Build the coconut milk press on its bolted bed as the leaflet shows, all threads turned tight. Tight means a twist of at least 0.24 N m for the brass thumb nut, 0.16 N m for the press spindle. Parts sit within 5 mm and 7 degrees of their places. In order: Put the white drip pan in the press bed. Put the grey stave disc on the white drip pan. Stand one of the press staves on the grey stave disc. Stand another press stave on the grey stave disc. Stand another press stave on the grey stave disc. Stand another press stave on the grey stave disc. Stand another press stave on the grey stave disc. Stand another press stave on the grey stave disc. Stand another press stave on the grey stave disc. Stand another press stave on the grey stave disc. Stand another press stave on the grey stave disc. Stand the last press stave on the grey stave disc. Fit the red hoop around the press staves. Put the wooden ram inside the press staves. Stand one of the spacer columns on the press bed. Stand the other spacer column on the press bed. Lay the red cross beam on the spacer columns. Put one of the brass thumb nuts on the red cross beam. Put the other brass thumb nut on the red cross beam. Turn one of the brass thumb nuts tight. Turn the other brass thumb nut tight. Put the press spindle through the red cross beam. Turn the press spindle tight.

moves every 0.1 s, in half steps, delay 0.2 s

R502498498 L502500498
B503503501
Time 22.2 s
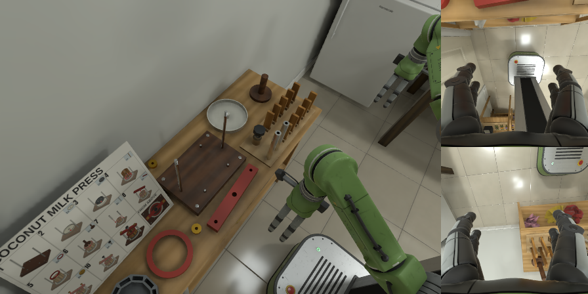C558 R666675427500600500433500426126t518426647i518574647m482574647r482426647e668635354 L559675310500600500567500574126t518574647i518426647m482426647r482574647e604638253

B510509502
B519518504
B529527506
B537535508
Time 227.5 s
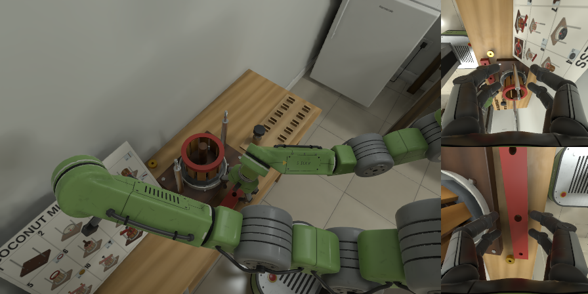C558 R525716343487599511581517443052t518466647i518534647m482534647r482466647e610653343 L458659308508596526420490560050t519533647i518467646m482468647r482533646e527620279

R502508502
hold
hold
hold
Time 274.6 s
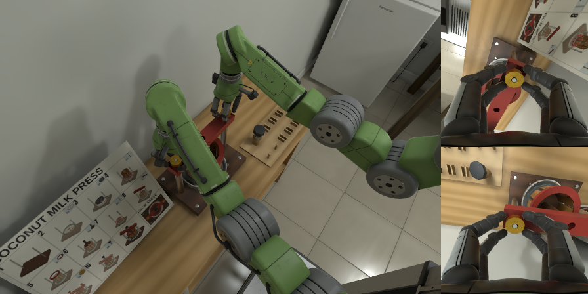C558 R513670391500600500460500408027t519479647i518522647m482522647r482478647e575622346 L477670344500600500402500518027t519522647i518479646m482479646r482521647e521633286

R502498498502386500500 L502500498500386500500
R502498498502386500500 L502500498500388500500
R502498498500386500500 L502498498502388500500
R502498498500386500500 L502498498502386500500
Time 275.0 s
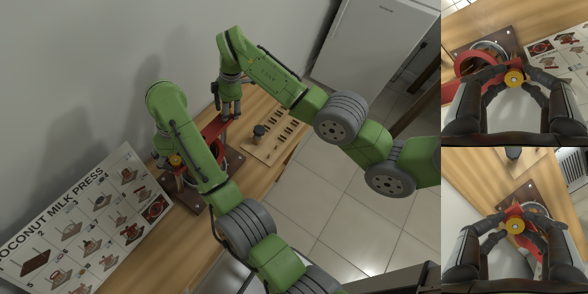C558 R513670391500600500540500408027t519479647i518522647m482522647r482478647e576618346 L477670344500600500420500440027t519522647i518479646m482479646r482521647e521635286

R502498498502386500500 L504498497500386500500
R502496498502386500500e491544506 L504498497500388498500e503468495
R504498497500386500500 L501498496500388500500
R504502497500386500500 L502498498502386500500
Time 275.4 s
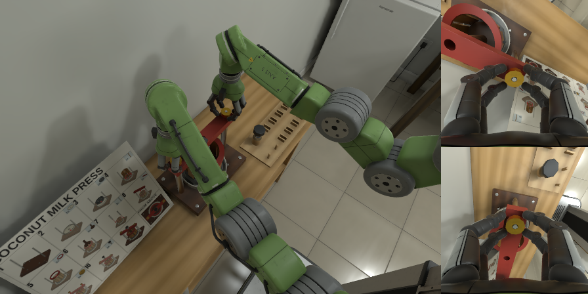C558 R513670391500600500594500467027t519479647i518522647m482522647r482478647e576615345 L477670344500600500488500401027t519522647i518479646m482479646r482521647e521635287

R502498498500386500500 L502500498502384500500
R502498498500386500500 L502498498500386500500
R502498498500386500500 L502498498500386500500
R502500498502386500500 L502498498500388500500
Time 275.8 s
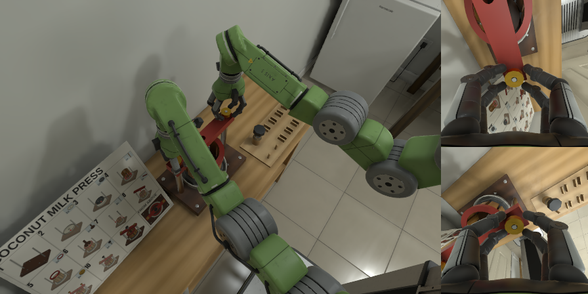C558 R513670391500600500589500546027t519479647i518522647m482522647r482478647e575618346 L477670344500600500564500423027t519522647i518479646m482479646r482521647e521634286

R502498498502394500500e493538506 L501498496500396500500e501480496
R502498498500432500500 L501496496500432500500
R504500497500474500500 L502498498500472502500
R502496498500496500500
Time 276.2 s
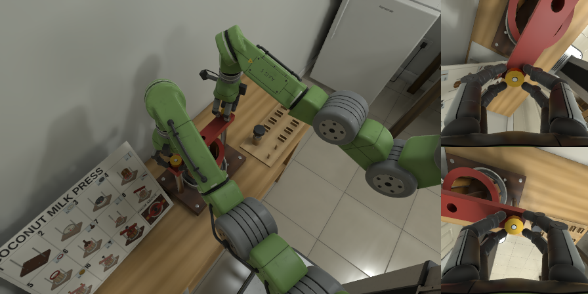C558 R513670391500600501532499595027t519479647i518522647m482522647r482478647e576618345 L477670344500600500599500488027t519522647i518479646m482479646r482521647e521634286

hold
Rt500503500i500497500m500497500r500503500 Lt500497500i500502500m500502500r500497500
Rt500508500i500491500m500491500r500508500 Lt500492500i500508500m500508500r500491500
R502498498500502500500t500502499i500497499m500497499r500502499 L504498497502502500500t500498500i500502500m500502500r500498500
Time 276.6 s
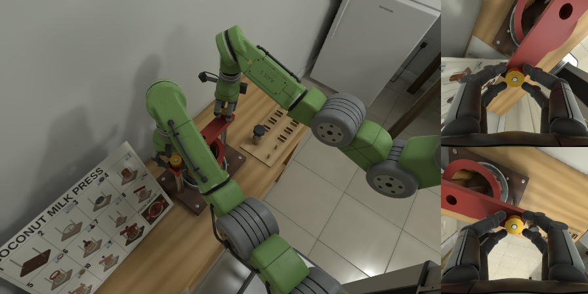C558 R513670391500600500527500596026t519479647i518521647m482521647r482479647e575620346 L477670344499600500600501493026t519521647i518479646m482479646r482521647e521633286

Rt500507498i500489497m500490497r500510497 Lt500493498i500510497m500510497r500490497
R502498498500504500500t500504500i500496500m500496500r500504500 L501498496500504500500t500496500i500503500m500504500r500496500
R502498498500512500500t500503501i500497501r500500501 L501498496500512500500i500503501r500496501
R502498498500526500500t500502501i500503501m500503501r500497501 L502498498500526500500t500501500i500501500m500499500r500499499
